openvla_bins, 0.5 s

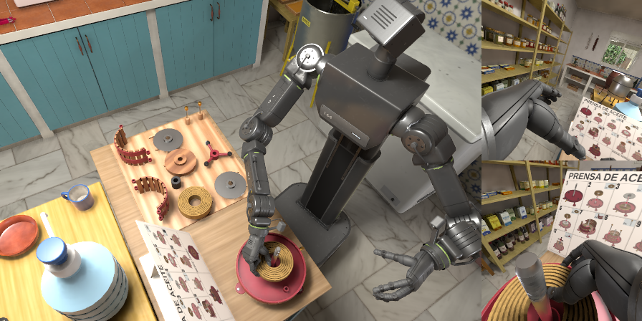R 70 340 1035, 40 82 41, -73 56 -40, 22, tips 12 15 105, 12 61 105, 6 38 52, -8 35 47, -18 35 43. L 315 254 759, -88 9 47, 28 -69 67, 81, tips 13 10 103, 18 -89 104, 3 -89 105, -11 -90 102, -24 -88 86. Base. Camera 1960, 6 -58 -81

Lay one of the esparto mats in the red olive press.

130 140 148 120 120 133 19 128 128 128 128 128 128 128 128 128 128 128 128 128 128 128 128 128 128 128 128 128 255 128 128 128 128 128 128 128 128 128 128 128 128 128 128 128 128 128 128
